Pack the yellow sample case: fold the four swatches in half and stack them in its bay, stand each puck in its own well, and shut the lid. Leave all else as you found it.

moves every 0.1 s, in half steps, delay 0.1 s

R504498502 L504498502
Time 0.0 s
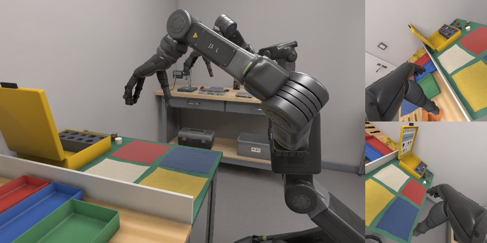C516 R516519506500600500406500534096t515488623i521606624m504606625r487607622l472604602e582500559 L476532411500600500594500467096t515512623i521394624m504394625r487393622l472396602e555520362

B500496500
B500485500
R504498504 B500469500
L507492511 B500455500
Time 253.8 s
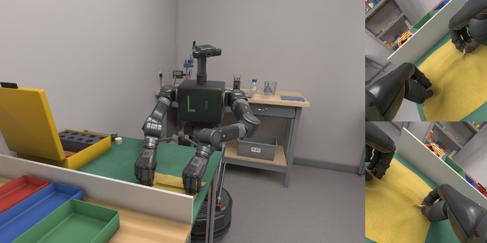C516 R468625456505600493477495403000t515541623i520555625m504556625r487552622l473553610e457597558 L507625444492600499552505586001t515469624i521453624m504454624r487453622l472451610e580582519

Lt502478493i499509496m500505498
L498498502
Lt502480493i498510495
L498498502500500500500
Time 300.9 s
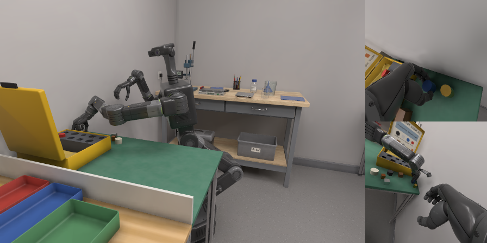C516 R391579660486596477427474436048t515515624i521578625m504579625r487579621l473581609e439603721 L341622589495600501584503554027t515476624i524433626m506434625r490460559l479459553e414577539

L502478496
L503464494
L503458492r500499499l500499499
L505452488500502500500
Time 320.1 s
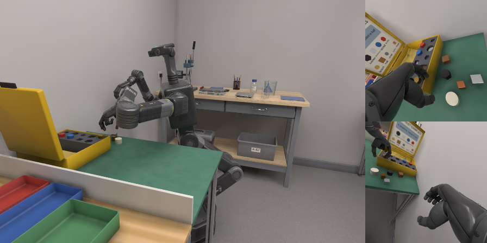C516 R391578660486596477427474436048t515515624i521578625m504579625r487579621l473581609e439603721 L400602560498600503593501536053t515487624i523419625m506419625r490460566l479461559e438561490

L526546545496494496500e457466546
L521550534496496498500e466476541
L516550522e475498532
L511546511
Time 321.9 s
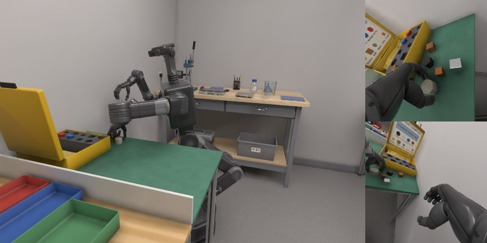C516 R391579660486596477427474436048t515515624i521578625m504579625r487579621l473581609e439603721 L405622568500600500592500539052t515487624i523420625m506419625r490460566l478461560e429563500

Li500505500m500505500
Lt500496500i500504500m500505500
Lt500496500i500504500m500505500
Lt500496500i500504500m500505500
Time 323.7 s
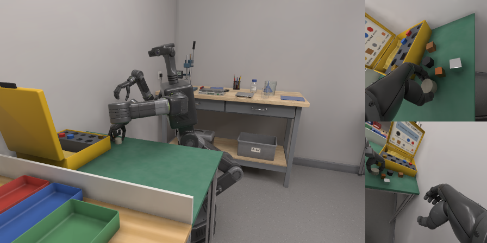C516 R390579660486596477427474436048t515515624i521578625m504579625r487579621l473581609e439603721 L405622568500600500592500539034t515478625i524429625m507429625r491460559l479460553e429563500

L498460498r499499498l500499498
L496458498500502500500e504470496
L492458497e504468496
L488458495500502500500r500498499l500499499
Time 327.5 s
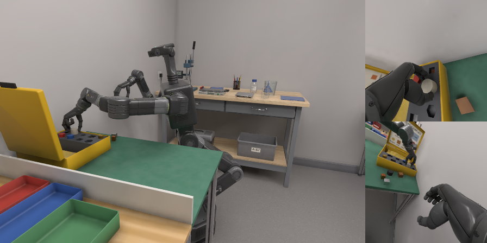C516 R391579660486596477427474436048t515515624i521578625m504579625r487579621l473581609e439603721 L347605556500600500599500510034t515478625i524429625m507429625r490457556l478458551e428558501

hold
hold
L502504498
L502512498t501491499i500504500m500505499
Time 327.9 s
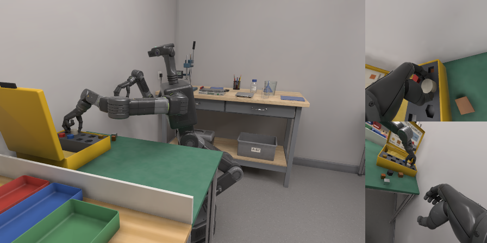C516 R391579660486596477427474436048t515515624i521578625m504579625r487579621l473581609e439603721 L347606556500600500599500510034t515478625i524429625m507429625r490457556l478458551e428558501

L502512498t500497500i500501500m500502500
Lt500501500i500499500m500499500
Lt500501500i500499500m500499500
Lt500502500i500498500m500498500
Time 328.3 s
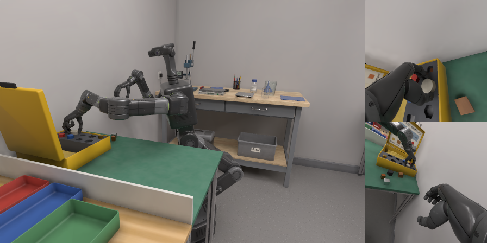C516 R391579660486596477427474436048t515515624i521578625m504579625r487579621l473581609e439603721 L347607556500600500599500510037t515479625i524427625m507427625r490457556l478458551e428559501

Lt500503500i500498500m500498500
Lt500506500i500495500m500495500r500501501l500501501
Lt500507500m500495500r500501502
Lt500507500i500498500r500502506l501502505
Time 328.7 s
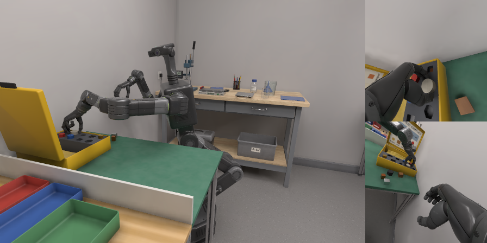C516 R391579660486596477427474436048t515515624i521578625m504579625r487579621l473581609e439603721 L347607556500600500599500510046t515483624i524422625m507423625r490458557l478459552e428559501

Lt500505500r500501504l501501503
Ll501502506
Lr500502503
Lr500502503l500501504
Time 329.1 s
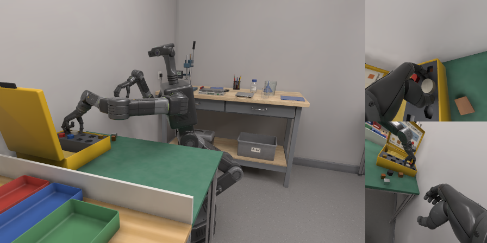C516 R391579660486596477427474436048t515515624i521578625m504579625r487579621l473581609e439603721 L347607556500600500599500510049t515486624i524422625m507422625r490460561l479461557e428559501

Lm499499500r500501503
Lr500500502
Lt500500499
L502494498r500499501
L502482498t500499500i500499500m501500500r500499501
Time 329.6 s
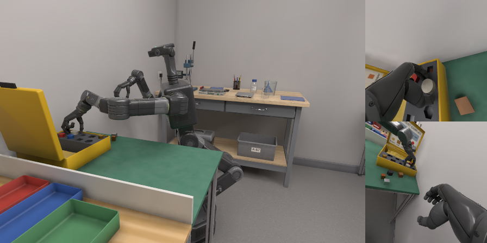C516 R391579660486596477427474436048t515515624i521578625m504579625r487579621l473581609e439603721 L347607556500600500599500510049t515486624i524423625m506421625r490461565l478461559e428559501

L504470500t500498501i500501500m501501500
L508464503t500493500i500503499m500503499r500499499l501500499
L514468505500502500500t500498500i500501500m500501500r500500501l501500500
L521478506i500499500
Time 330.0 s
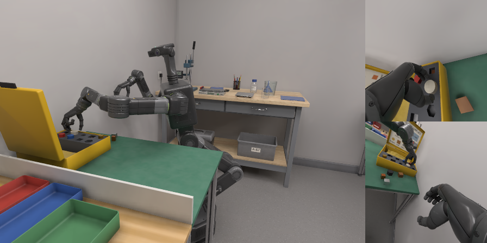C516 R391579660486596477427474436048t515515624i521578625m504579625r487579621l473581609e439603721 L349601557500600500600500510043t515482624i524424625m506423625r490460565l479461559e429556501

L531490509500504502500t500499500i500500501l500500501
L541494514500504502500t500494500i500503500m500502500r500500499l500500499e511492487
L550494521500506502500t500497500i500504500m500504500r499500500l500500501e514490485
L560494526500508502500t500497500i500502500m500502500l500499500e514490485
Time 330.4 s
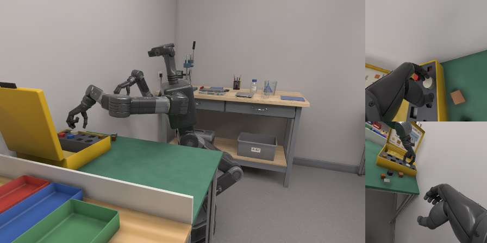C516 R391579660486596477427474436048t515515624i521578625m504579625r487579621l473581609e439603721 L356599560498600500600502507039t515479624i524426625m506424625r490460566l479461559e431554499

L566498527500508504500i500502500m500501500r500500501l500500501
L566498527500508504500t500500501
L565498529500506502500t500496499i500503499m500503499r500500499l500500499
L564502527500504500500t499500500i500501500m500500501r500500499l501500500
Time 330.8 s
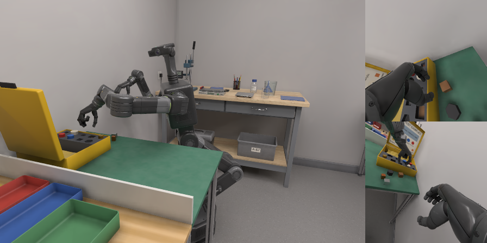C516 R391579660486596477427474436048t515515624i521578625m504579625r487579621l473581609e439603721 L369599566496600500600504502036t515478625i524428625m506426625r490460566l479461560e433554496

L564510527500504500500t499500500m500502500
L565518529t500502500
L565524529500504500500m500502500r500500501e498502500
L563528529
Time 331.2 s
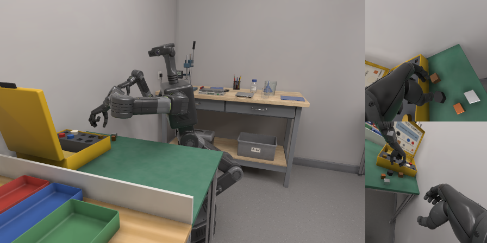C516 R391579660486596477427474436048t515515624i521578625m504579625r487579621l473581609e439603721 L382603572495600500600505499035t515478624i524428625m506428625r490460566l479461560e433555495

L558532524
L552536521500502500500
L541536514
L527534511
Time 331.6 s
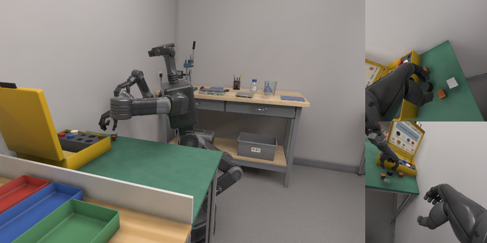C516 R391579660486596477427474436048t515515624i521578625m504579625r487579621l473581609e439603721 L393611577495600500600505498035t515478624i524428625m506428625r490460566l479461560e432558497

L519538506
L512538503
L508538503
L506538501e498520504
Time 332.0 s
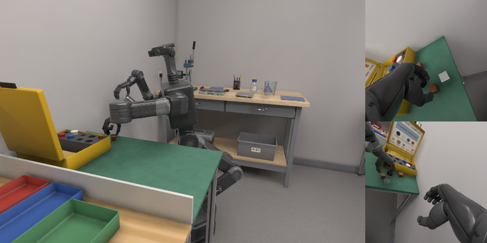C516 R391579660486596477427474436048t515515624i521578625m504579625r487579621l473581609e439603721 L395618578495600500600505498035t515478624i524428625m506428625r490460566l479461560e431564498

L504530500e498514502
Le498506502
L502502498
hold
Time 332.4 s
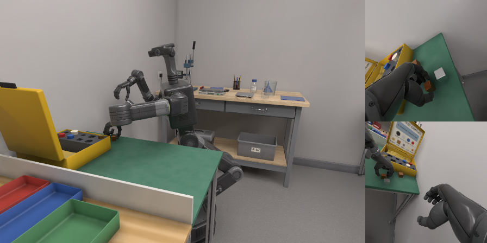C516 R390579660486596477427474436048t515515624i521578625m504579625r487579621l473581609e439603721 L395622578495600500600505498035t515478624i524428625m506428625r490460566l479461560e430566498

hold
Lt500498501i500503500m500503500
Lt500496501i500505500m500505500
Lt500496500i500505500m500505500
Lt500494500i500506500m500505500
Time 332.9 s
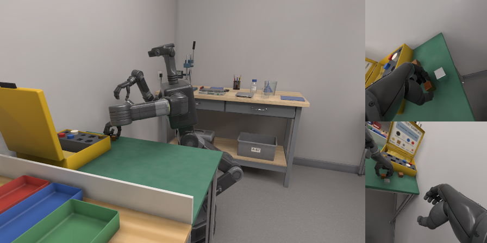C516 R391579660486596477427474436048t515515624i521578625m504579625r487579621l473581609e439603721 L395622578495600500600505498028t515475625i524433626m506432625r490460566l479461560e430566498

Lt500494500i500506500m500505500
Li500506500m500505500
Lt500500499i500506500m500505500
Lt500498500i500502500m500501500
